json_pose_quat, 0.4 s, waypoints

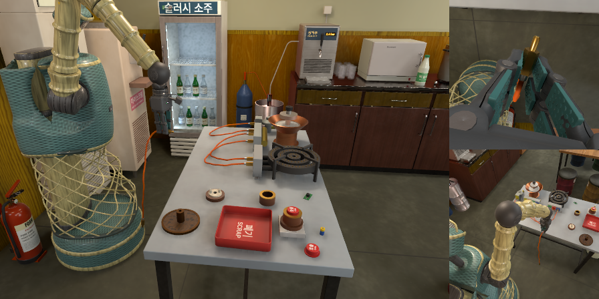R 554 -442 983, 0 0 -100, -41 -91 0, 15. Camera 749 -1650 1448, 5 90 -43, 100 -5 0
{"arm": {"position": [0.554, -0.442, 0.983], "rotation": [0.001, 0.978, -0.208, 0.000], "gripper": 0.015}}

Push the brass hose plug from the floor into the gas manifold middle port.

{"arm": {"position": [0.580, -0.454, 1.064], "rotation": [0.000, 0.989, -0.147, 0.002], "gripper": 0.000}}
